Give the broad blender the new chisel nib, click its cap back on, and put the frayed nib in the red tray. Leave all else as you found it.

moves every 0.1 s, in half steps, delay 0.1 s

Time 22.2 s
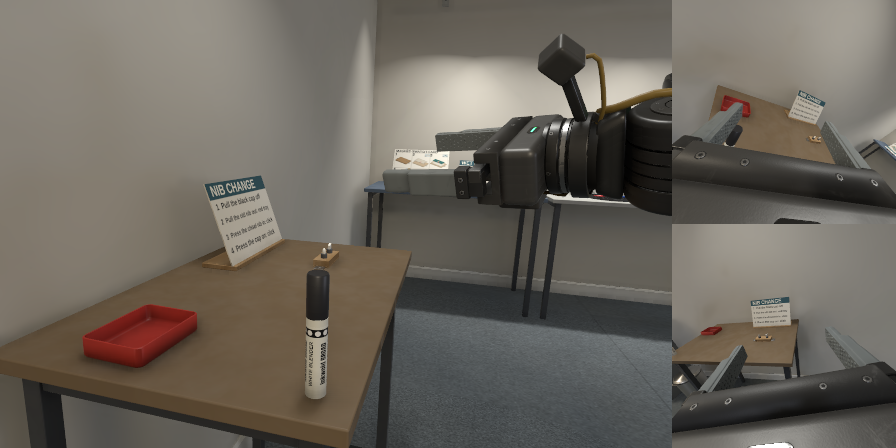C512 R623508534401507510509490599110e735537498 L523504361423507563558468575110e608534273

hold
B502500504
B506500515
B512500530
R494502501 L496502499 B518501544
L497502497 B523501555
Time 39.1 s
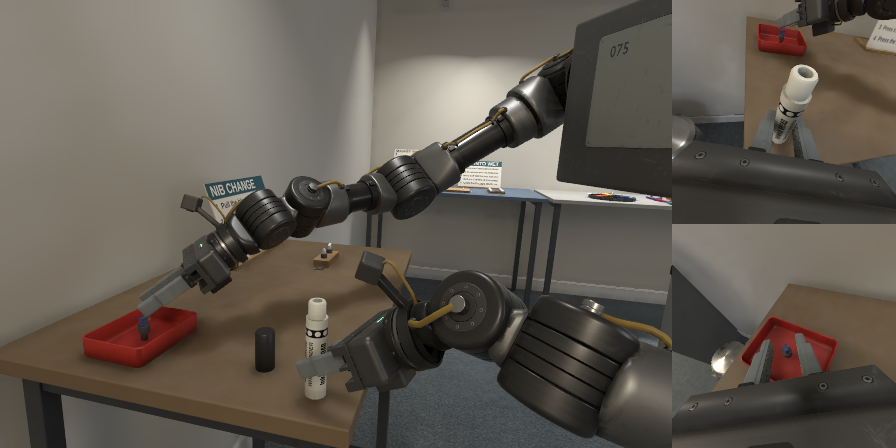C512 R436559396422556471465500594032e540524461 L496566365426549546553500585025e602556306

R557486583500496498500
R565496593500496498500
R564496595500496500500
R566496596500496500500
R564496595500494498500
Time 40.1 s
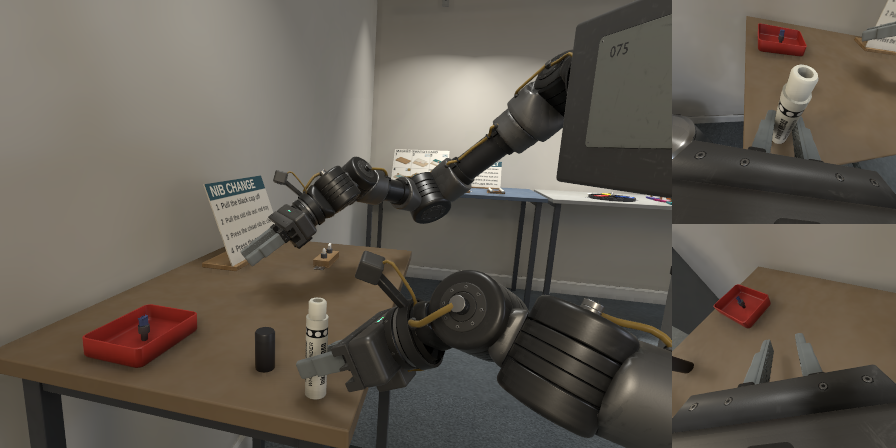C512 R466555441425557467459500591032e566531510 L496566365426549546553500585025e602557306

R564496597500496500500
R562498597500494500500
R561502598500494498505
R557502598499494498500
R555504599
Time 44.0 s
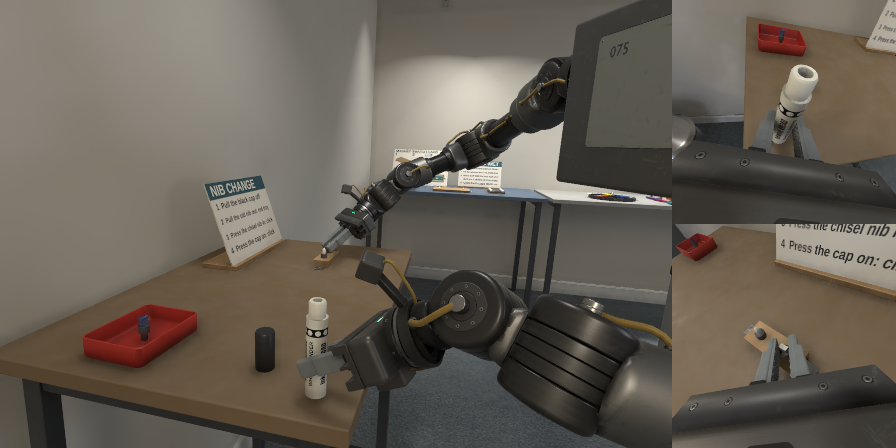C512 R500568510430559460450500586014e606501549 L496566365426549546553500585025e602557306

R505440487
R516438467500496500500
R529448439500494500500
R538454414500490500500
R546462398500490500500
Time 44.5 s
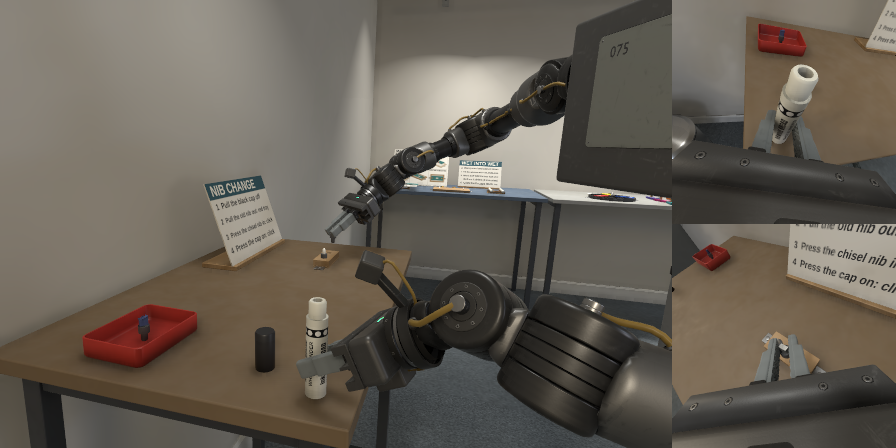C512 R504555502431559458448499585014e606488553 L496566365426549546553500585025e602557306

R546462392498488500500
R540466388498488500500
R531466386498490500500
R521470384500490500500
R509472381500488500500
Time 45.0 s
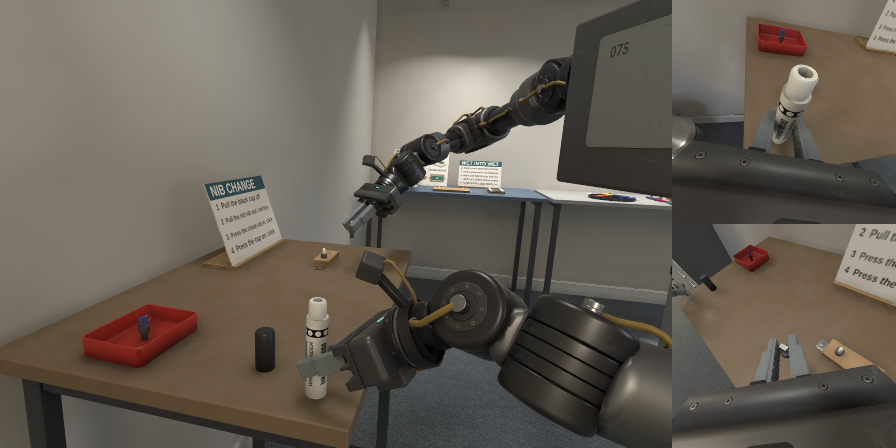C512 R514546475435559452440500580014e603496550 L497566365426550546553500585025e602557306

R500478379500486500500
R487480378500486500500
R481482379500488500500
R477482378500488500500
R478484382500488498500
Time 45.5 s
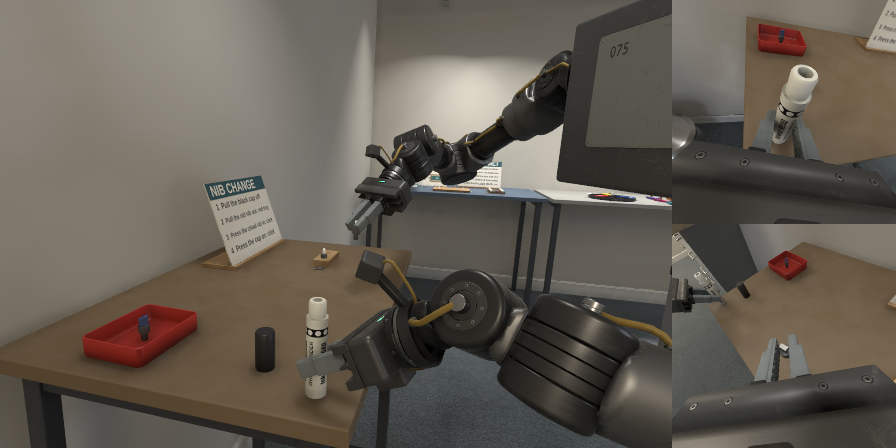C512 R512541444440558445432500573014e580517533 L496566365426550546553500585025e602557306

R478484382500488498500
R476484383500490500500
R477484380500490500500
R476484382500490500500
R476482382500490500500
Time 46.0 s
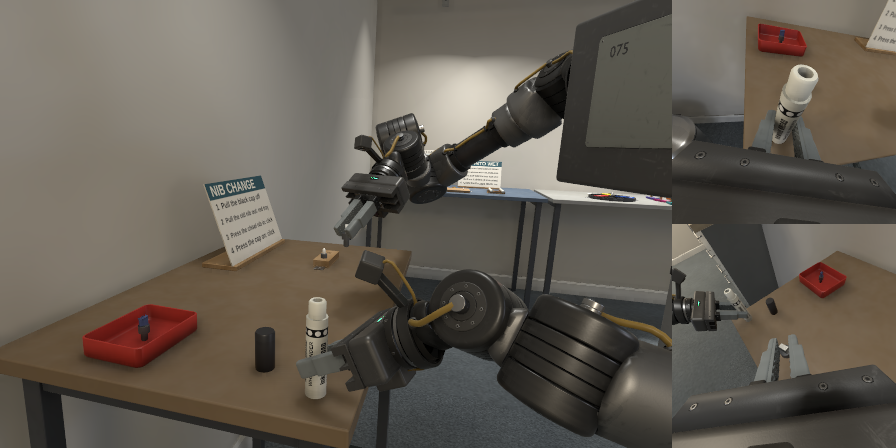C512 R506537414446559440425500567014e555523507 L496566365426550546553500585025e602557306

R478484384500490500500
R478484382500488500500
R477484380500488500500
R476482382500490500500
R477484386500490500500
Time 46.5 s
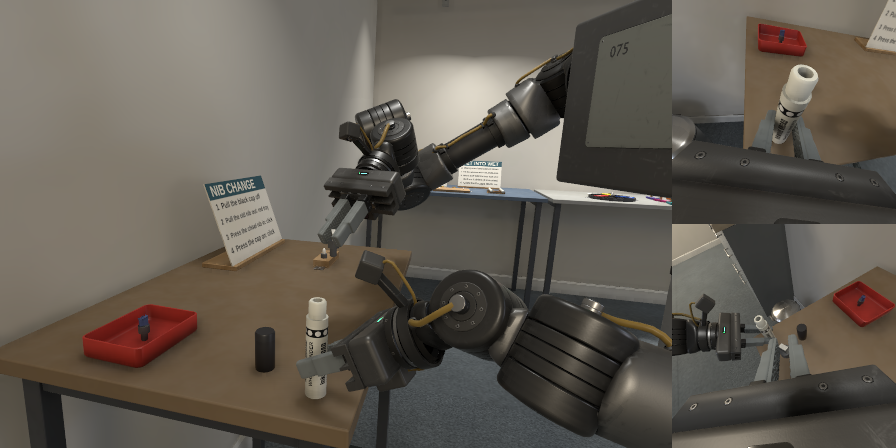C512 R500533384453559435419500559014e541521480 L496566365426550546553500585025e602557306

R481488395500490500500
R484500418500492502500
R489514450e505516460
R495524478
R499522496498500500500
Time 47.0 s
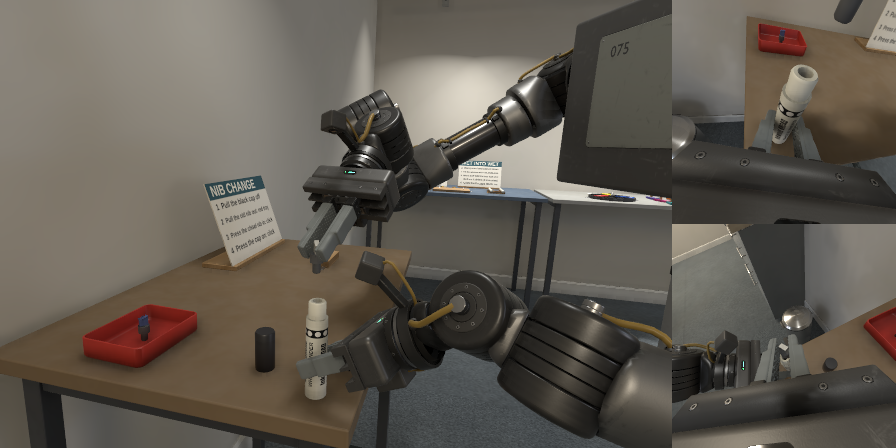C512 R496533363457559432416499554014e538521465 L496566365426549546553500585025e602557306

R500514502
R500508502
R500506500
hold
hold
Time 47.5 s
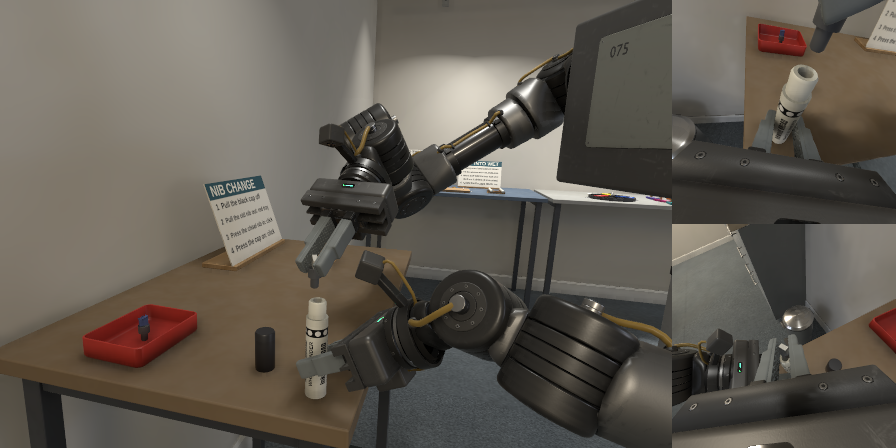C512 R496536363457559432416500554014e539523466 L496566365426549546553500585025e602557306

hold
R505504495
R508510492
R508512492
R503514497
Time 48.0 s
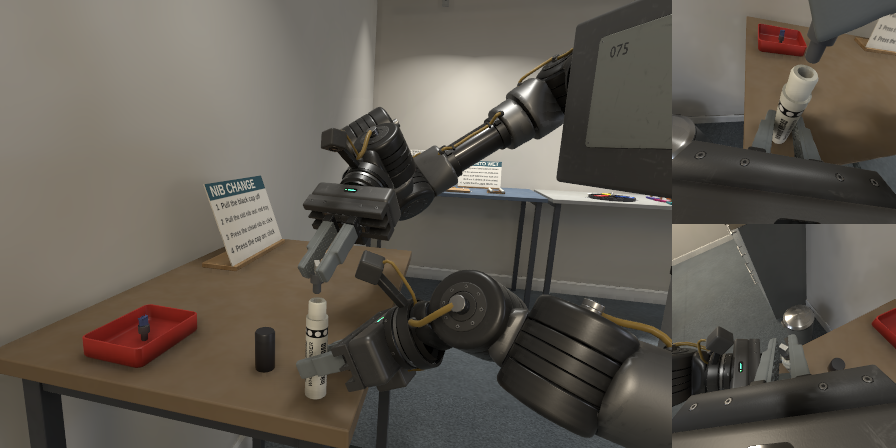C512 R497538362457559432416500554014e540524465 L496566365426549546553500585025e602557306

R500518500
R500522502
R502522500
R502522500
R500522500
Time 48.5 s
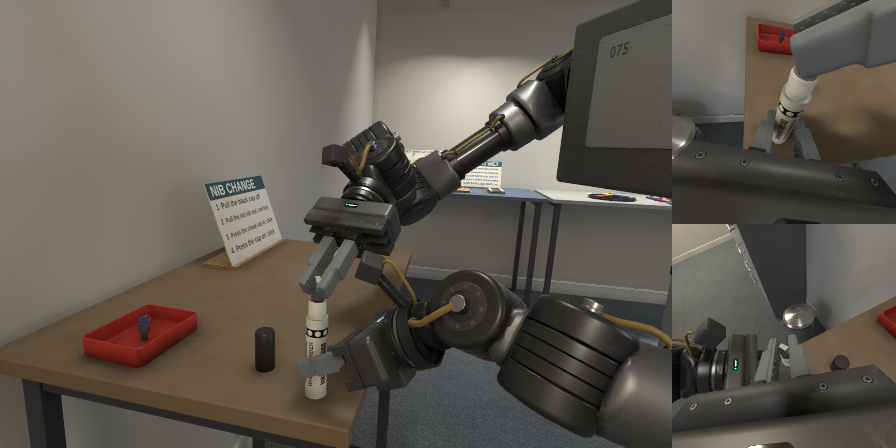C512 R497542362456559432416500554014e542527466 L496566365426550546553500585025e602557306

R500526502
R500528502
R500524500
R500510500
R500498500
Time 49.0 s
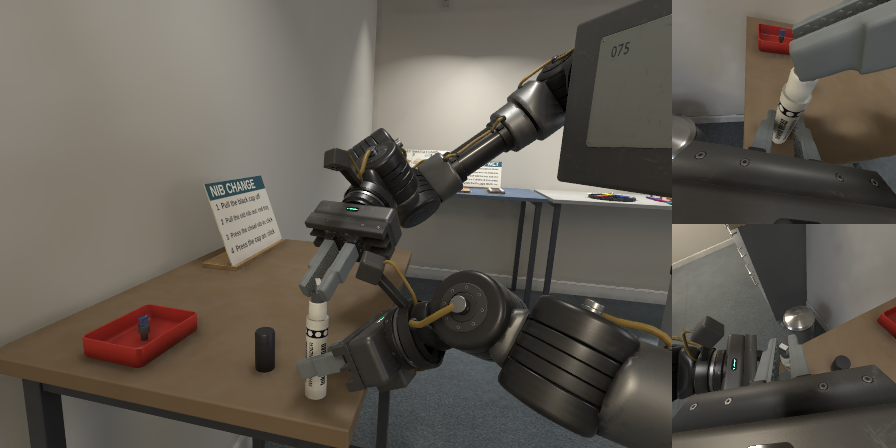C512 R497543362456557431416500554014e543528467 L497566365426549546553500585025e602557306

R500494500
hold
hold
hold
hold
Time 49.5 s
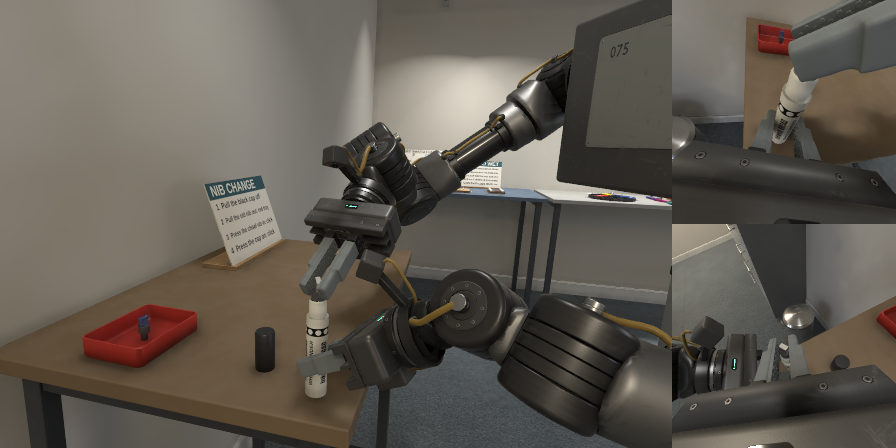C512 R497542362457559432416500554014e542527466 L497566365426549546553500585025e602557306

R500500500
R500502500500500500532
hold
hold
hold
hold
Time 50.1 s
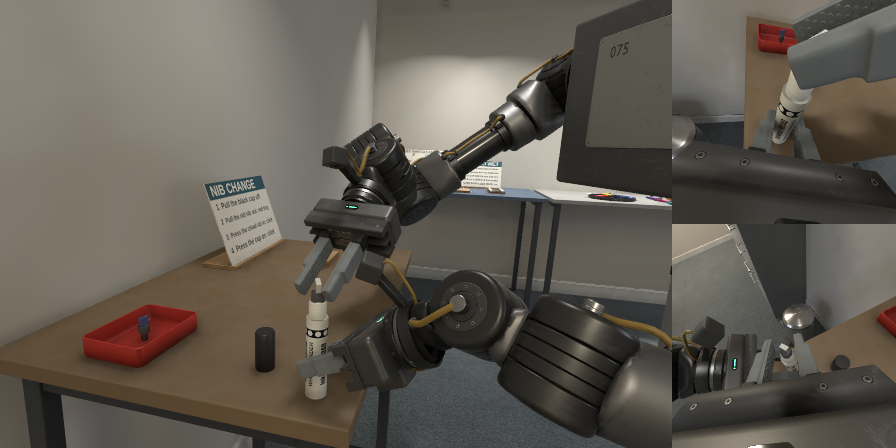C512 R497543362456559432416500554042e542527466 L496566365426550546553500585025e602557306

hold
R501498502
R509482514
R516464528
R516466539
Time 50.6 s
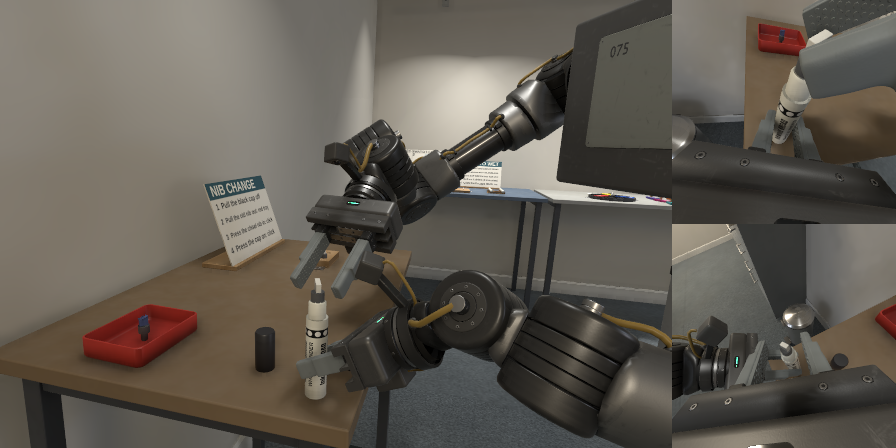C512 R499539364456559432416500554046e541525468 L496566365426549546553500585025e602557306

R508484545e502498533
R496516554
R482544559498500500500
R464564555
R450572546498500501500
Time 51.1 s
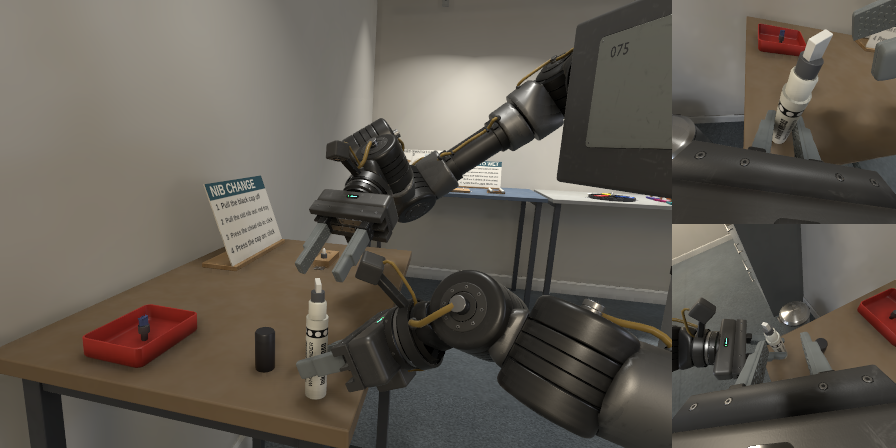C512 R496544377456558431416500554046e546529480 L496566365426550546553500585025e602557306

R443568526
R442558509
R455540500
R469526499500502502500
R482514498
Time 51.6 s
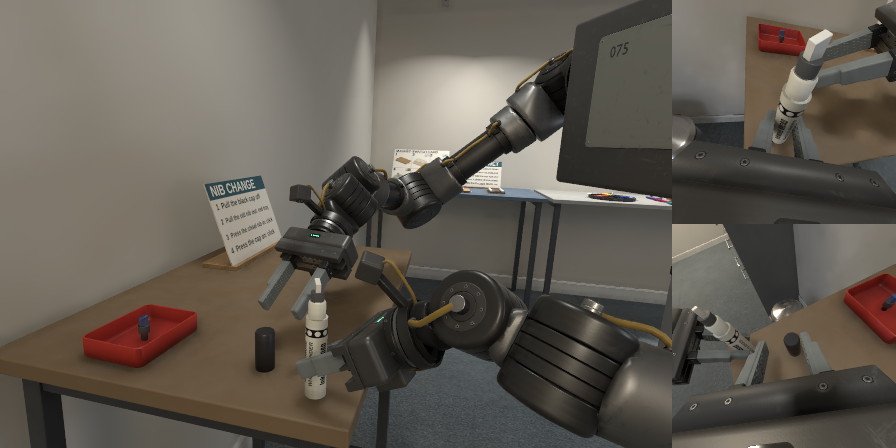C512 R484557381456558431416500554046e549531480 L496566365426550546553500585025e602557306

R490508498
R494504499
hold
R498502500
hold
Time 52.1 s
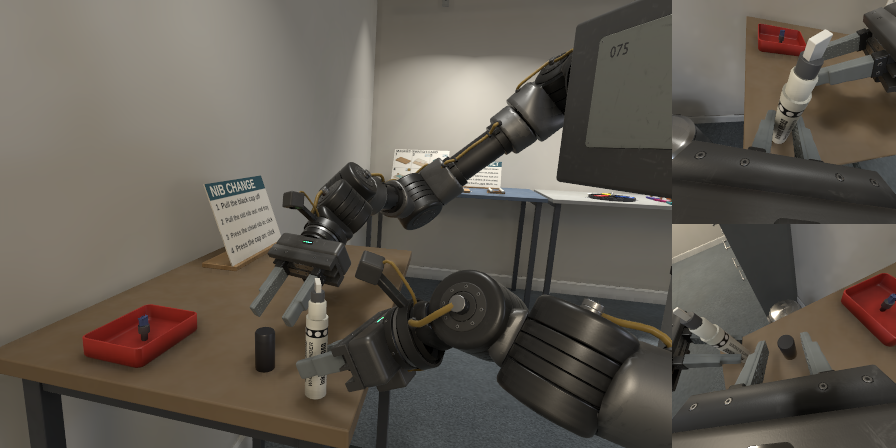C512 R482559380455557431416500554046e548531479 L496566365426549546553500585025e602557306

hold
hold
R494520492
R490540483
R488548481
R490540481
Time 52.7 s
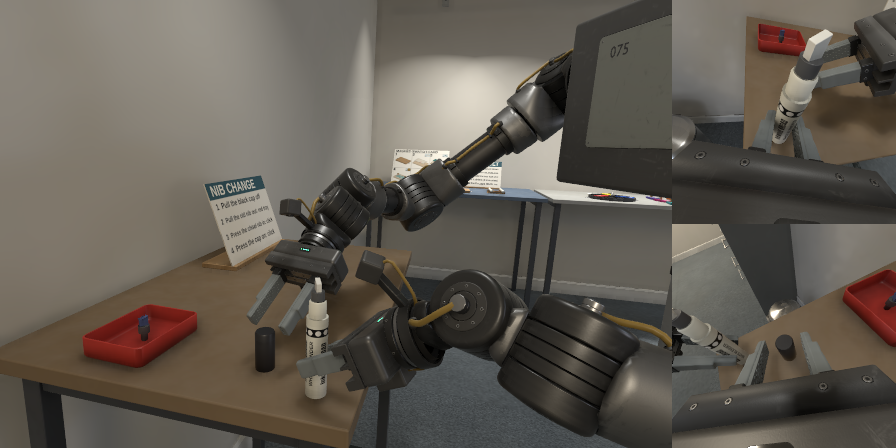C512 R481564378455557431416500554046e549533476 L496566365426550546553500585025e602557306

R492528490
R497518493
R499508498
hold
hold
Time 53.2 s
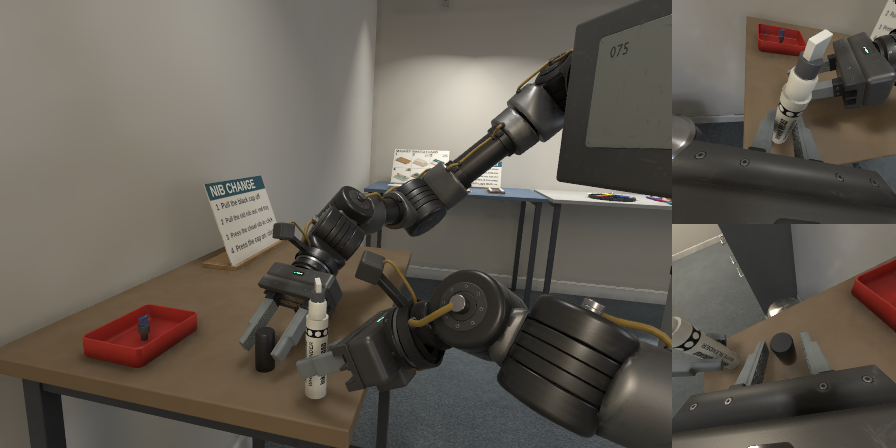C512 R479569376455557431416500554046e549534474 L496566365426549546553500585025e602557306

R500498500500500500460
R500498500500500500460
R500500500500500500460
R500500500500500500463
hold
hold
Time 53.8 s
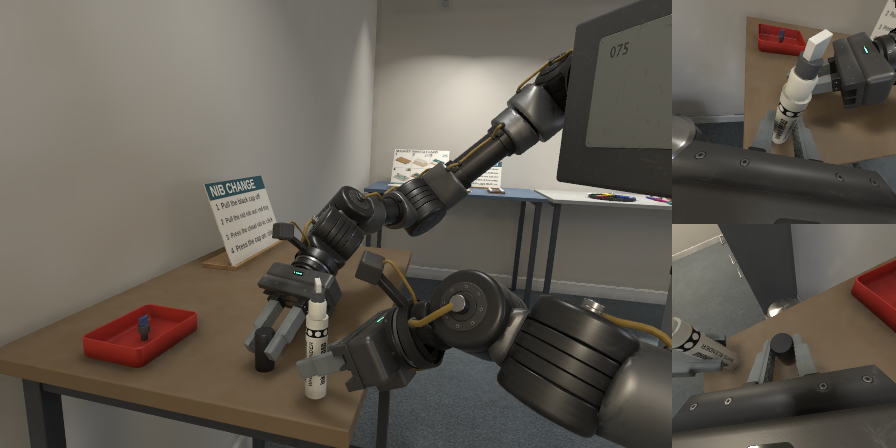C512 R479569376455557431416500554025e549534474 L496566365426549546553500585025e602557306

R502496500
R502470499
R505438497e487486503
R513410489e482478500
R525398479e475472492
R533392473
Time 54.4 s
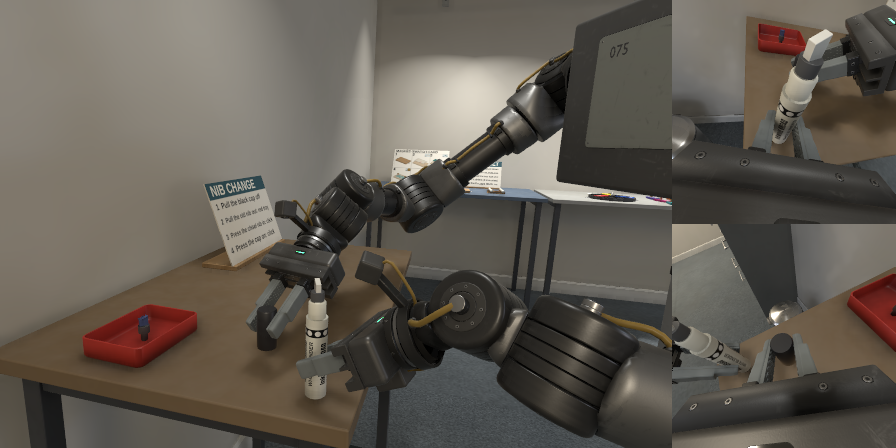C512 R481556375455557431416500555025e546530474 L496566365426549546553500585025e602556306

R536394469
R536396469
R536400469
R539424466
R541454464
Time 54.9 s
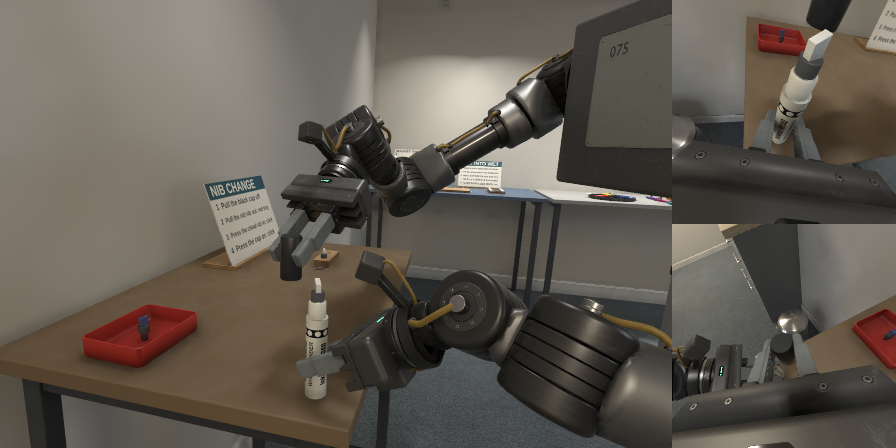C512 R490530367455557431416500555025e537519467 L496566365426549546553500585025e602556306

R538490468
R526518477
R515534489
R505538497e522532503
R500530502e519526505
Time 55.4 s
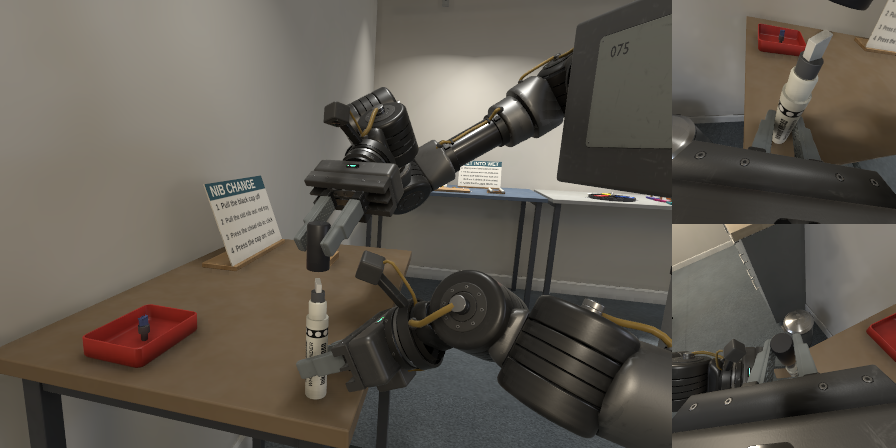C512 R497531362455557431416500554025e539522464 L496566365426549546553500585025e602556306

R500518502
R500508500
R502506499
hold
hold
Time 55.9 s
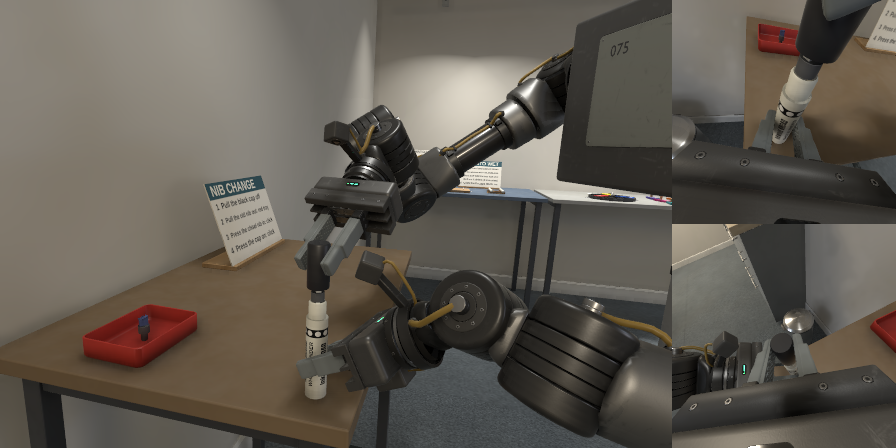C512 R497535362455557431416500554025e541525464 L496566365426549546553500585025e602556306

hold
R500504500
R498510500
R498518500
R500522500
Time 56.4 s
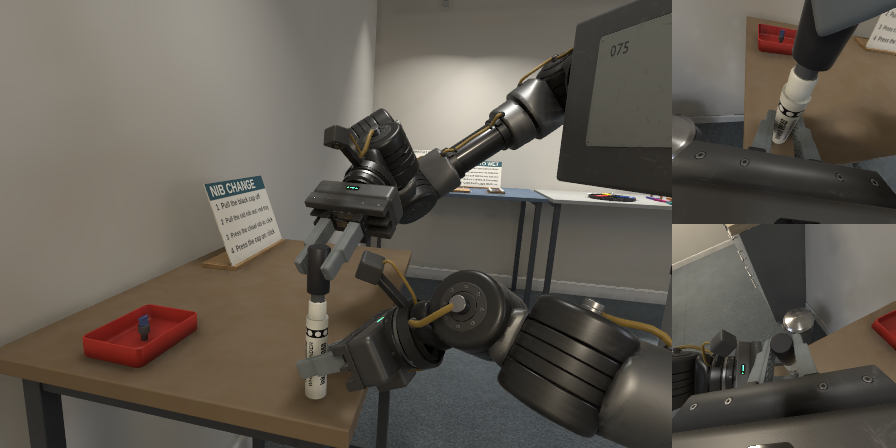C512 R497537361455557431416500554025e542526464 L496566365426549546553500585025e602556306

R500526500
R500526500
R500528500
R500526500
R500526500
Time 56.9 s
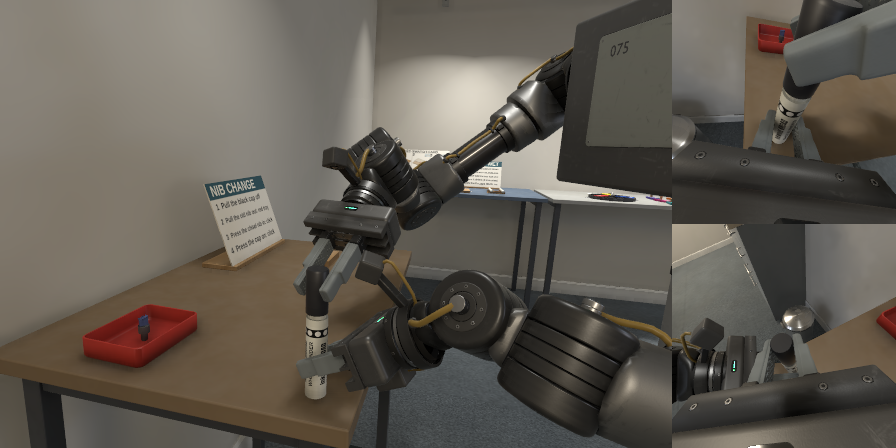C512 R497544361455557431416500554025e545529466 L496566365427550546553500585025e602556306

R502526500
R500528500
R498524500
R498512500
R498498500
